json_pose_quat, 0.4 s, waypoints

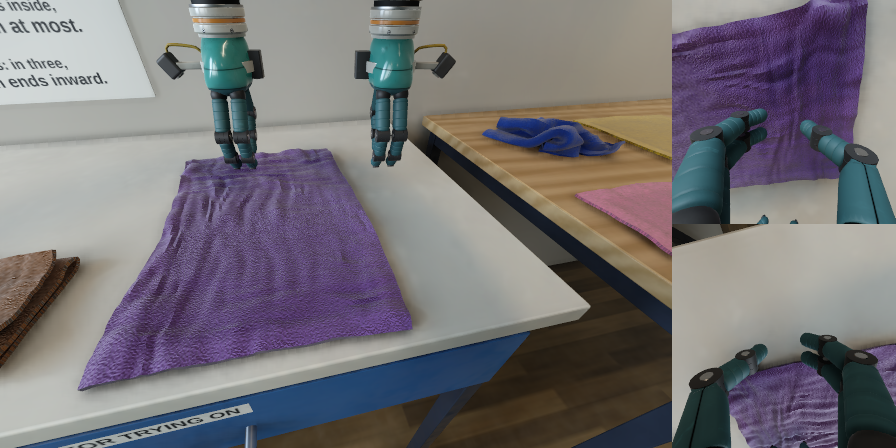R 595 -96 879, -1 0 -100, -100 -1 1, 36, tips 0 -27 145, 12 26 146, -12 26 147. L 594 112 881, -1 1 -100, 100 0 -1, 36, tips 0 27 146, 12 -26 147, -12 -26 146. Base. Head -3 39. Camera 194 -4 1055, 78 -4 -63, -5 -100 0
{"right": {"position": [0.595, -0.096, 0.879], "rotation": [0.002, 0.712, -0.702, -0.003], "gripper": 0.036, "thumb": [0.000, -0.027, 0.145], "index": [0.012, 0.026, 0.146], "middle": [-0.012, 0.026, 0.147]}, "left": {"position": [0.594, 0.112, 0.881], "rotation": [0.005, -0.708, -0.706, 0.001], "gripper": 0.036, "thumb": [0.000, 0.027, 0.146], "index": [0.012, -0.026, 0.147], "middle": [-0.012, -0.026, 0.146]}, "base": [0.000, 0.000, 0.000], "head": [-0.052, 0.680]}

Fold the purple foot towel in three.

{"right": {"position": [0.594, -0.096, 0.878]}, "left": {"position": [0.594, 0.112, 0.880], "index": [0.012, -0.026, 0.146], "middle": [-0.012, -0.027, 0.146]}, "base": [0.027, 0.004, 0.041], "head": [-0.050, 0.679]}
